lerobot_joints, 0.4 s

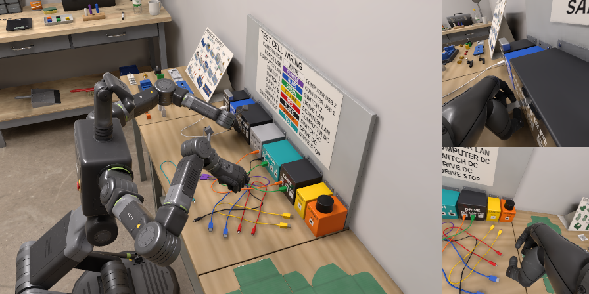R joints 152 77 -106 127 -94 91 -98, 418 -318 242, 13 22 -97, 87 -50 0, 8, tips 18 30 107, 18 64 108, 7 43 74, -10 41 66, -22 39 60. L joints 104 27 -108 76 49 -93 151, 681 275 33, 50 8 -86, -1 -99 -10, 4, tips 18 -33 107, 18 -59 108, 7 -45 62, -10 -43 56, -22 -42 51. Torso joints 187. Base. Camera 16 -1301 1183, 28 76 -59, 94 -34 0
{"right_j1.pos": 151.8, "right_j2.pos": 76.6, "right_j3.pos": -106.3, "right_j4.pos": 126.6, "right_j5.pos": -93.9, "right_j6.pos": 91.2, "right_j7.pos": -97.9, "right_grip.pos": 9, "right_thumb_x.pos": 17.7, "right_thumb_y.pos": 29.9, "right_thumb_z.pos": 106.7, "right_index_x.pos": 17.6, "right_index_y.pos": 63.7, "right_index_z.pos": 107.7, "right_middle_x.pos": 6.5, "right_middle_y.pos": 43.0, "right_middle_z.pos": 74.4, "right_ring_x.pos": -9.9, "right_ring_y.pos": 40.6, "right_ring_z.pos": 65.7, "right_little_x.pos": -21.7, "right_little_y.pos": 39.4, "right_little_z.pos": 59.5, "left_j1.pos": 103.5, "left_j2.pos": 27.4, "left_j3.pos": -108.0, "left_j4.pos": 75.9, "left_j5.pos": 49.4, "left_j6.pos": -92.7, "left_j7.pos": 150.5, "left_grip.pos": 4, "left_thumb_x.pos": 18.0, "left_thumb_y.pos": -33.0, "left_thumb_z.pos": 106.8, "left_index_x.pos": 18.1, "left_index_y.pos": -59.1, "left_index_z.pos": 108.3, "left_middle_x.pos": 6.5, "left_middle_y.pos": -45.4, "left_middle_z.pos": 62.5, "left_ring_x.pos": -9.9, "left_ring_y.pos": -43.3, "left_ring_z.pos": 55.9, "left_little_x.pos": -21.6, "left_little_y.pos": -42.3, "left_little_z.pos": 50.8, "t1.pos": 187.1, "forward.pos": 0.0, "left.pos": 0.0, "turn_left.pos": 0.0}

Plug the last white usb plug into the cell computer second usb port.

{"right_j1.pos": 151.7, "right_j2.pos": 76.6, "right_j3.pos": -106.4, "right_j4.pos": 126.6, "right_j5.pos": -93.9, "right_j6.pos": 91.1, "right_j7.pos": -98.0, "right_grip.pos": 9, "right_thumb_x.pos": 17.7, "right_thumb_y.pos": 29.9, "right_thumb_z.pos": 106.7, "right_index_x.pos": 17.6, "right_index_y.pos": 63.6, "right_index_z.pos": 107.7, "right_middle_x.pos": 6.5, "right_middle_y.pos": 43.1, "right_middle_z.pos": 74.6, "right_ring_x.pos": -10.0, "right_ring_y.pos": 40.2, "right_ring_z.pos": 65.3, "right_little_x.pos": -21.3, "right_little_y.pos": 39.4, "right_little_z.pos": 59.0, "left_j1.pos": 103.2, "left_j2.pos": 29.0, "left_j3.pos": -105.5, "left_j4.pos": 75.8, "left_j5.pos": 51.2, "left_j6.pos": -90.4, "left_j7.pos": 150.5, "left_grip.pos": 0, "left_thumb_x.pos": 20.4, "left_thumb_y.pos": -54.5, "left_thumb_z.pos": 93.0, "left_index_x.pos": 23.3, "left_index_y.pos": -37.5, "left_index_z.pos": 92.8, "left_middle_x.pos": 6.6, "left_middle_y.pos": -45.3, "left_middle_z.pos": 62.6, "left_ring_x.pos": -10.0, "left_ring_y.pos": -43.3, "left_ring_z.pos": 55.2, "left_little_x.pos": -21.6, "left_little_y.pos": -42.2, "left_little_z.pos": 50.5, "t1.pos": 187.1, "forward.pos": 0.0, "left.pos": -0.2, "turn_left.pos": 0.0}
